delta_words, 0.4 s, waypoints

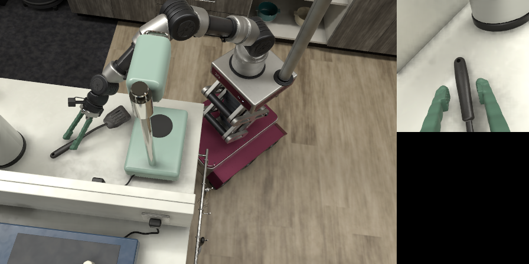R -401 1073 484, -54 65 -54, -61 14 78, 42. Camera 1412, 6 89 45, 100 -7 0

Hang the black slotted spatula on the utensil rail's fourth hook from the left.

R left 2 down 8 near 2 tipaway 0
